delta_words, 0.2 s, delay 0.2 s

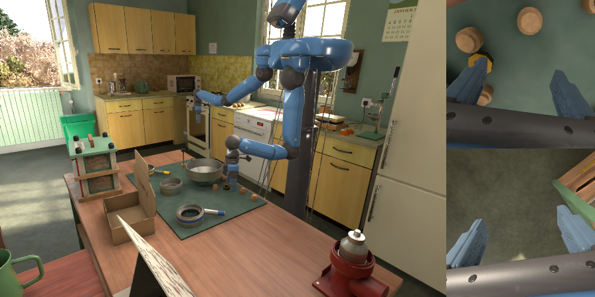R -197 500 2090, 0 100 0, 15 0 -99, 94. L 53 608 1166, 0 100 -1, 16 -1 -99, 86. Base. Camera 1453, 1 34 94, 100 -2 0

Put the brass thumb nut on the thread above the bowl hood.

R right 0 L left 20 down 12 away 37 tipaway 1 cw 3 B500500500
